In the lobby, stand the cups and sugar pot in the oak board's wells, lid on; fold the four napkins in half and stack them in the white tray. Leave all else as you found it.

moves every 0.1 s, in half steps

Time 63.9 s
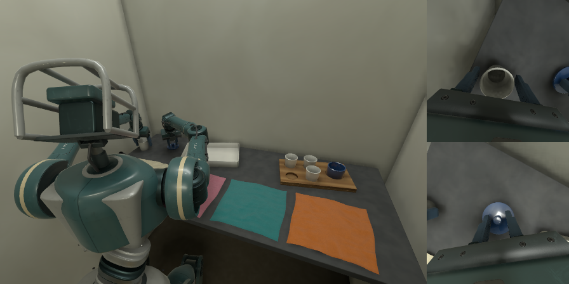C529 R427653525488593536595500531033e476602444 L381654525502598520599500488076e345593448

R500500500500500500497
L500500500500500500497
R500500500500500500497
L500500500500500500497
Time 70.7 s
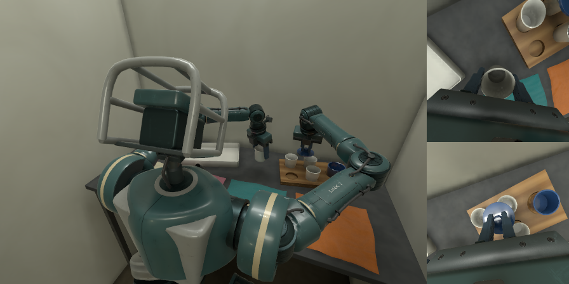C529 R600628448518593533587500451017e595588357 L549632449518598510551500414057e465579438

B504469470
B503474474
B503480479
B502485485
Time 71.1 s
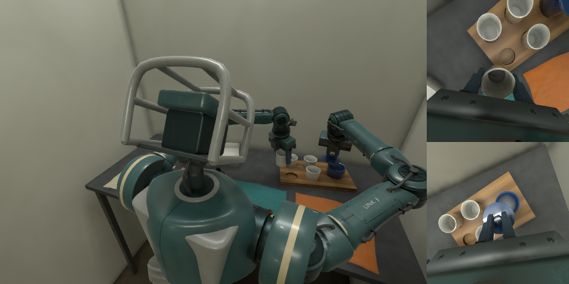C529 R620628433521593531583500445017e607588342 L569632438518598509544500410057e484579434

B501492492
hold
hold
hold
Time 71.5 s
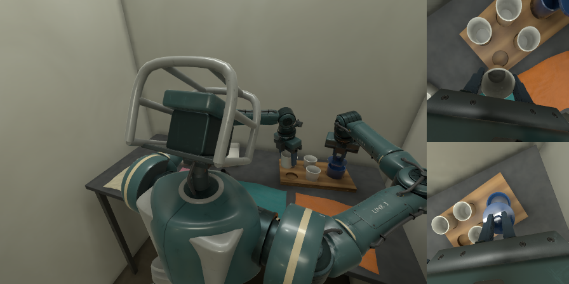C529 R623628431521593531582500443017e609588340 L572632436519598509543500410057e487579433

hold
hold
hold
R503502503 L504504502
R506504507 L510510502
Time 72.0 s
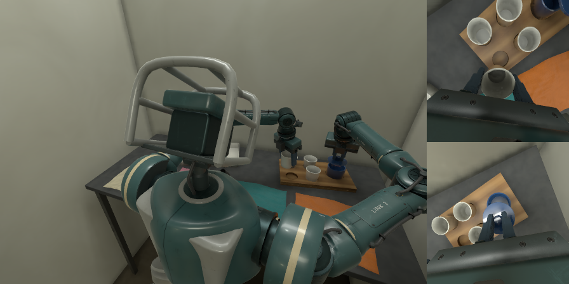C529 R623628431522593531582500443017e609588340 L572633436519598509543500410057e487579433

R512508512 L520520504
R517512516 L528526506500502500500
R518516519500502500500 L532530507
R516516518 L530532506
